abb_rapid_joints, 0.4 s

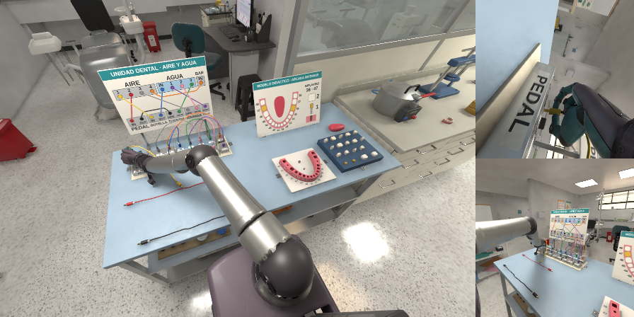R joints -17 88 32 44 -16 -20 -92, 798 414 873, 92 -4 -39, 9 99 9, 1, tips 14 35 106, 21 57 108, 6 45 63, -10 43 56, -22 42 51. Torso joints 723. Base. Camera 16 130 1604, 60 -21 -77, -33 -94 0
MoveAbsJ [-17.5,87.5,32.3,44.0,-15.9,-20.3,-91.8], vmax, fine, tool0;
g_MoveTo 1.0;
Set_thumb [14.0,35.2,105.7];
Set_index [20.8,57.0,107.8];
Set_middle [6.5,45.3,62.6];
Set_ring [-10.0,43.4,56.0];
Set_little [-22.0,42.0,50.7];
Set_torso [723.4];
Set_base [0.0,0.0,0.0];

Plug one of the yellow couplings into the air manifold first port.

MoveAbsJ [-17.4,87.6,32.3,44.1,-16.1,-20.3,-91.8], vmax, fine, tool0;
g_MoveTo 0.0;
Set_thumb [19.9,53.6,95.6];
Set_index [22.1,40.0,96.6];
Set_middle [6.5,45.2,62.2];
Set_ring [-10.0,43.5,56.2];
Set_little [-21.5,41.7,50.9];
Set_base [0.1,-0.1,0.0];
